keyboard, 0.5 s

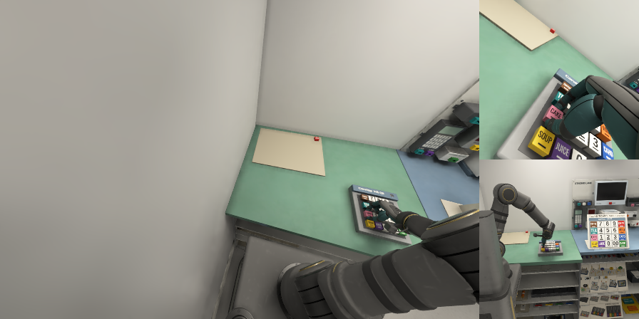R 486 592 228, -18 98 12, 29 -6 95, 7, tips 12 26 104, 13 53 105, 6 38 53. Base. Camera 638, 0 77 64, 100 0 0

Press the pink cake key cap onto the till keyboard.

> r2 w1 x7 thumb -2 -22 12 index -4 21 12
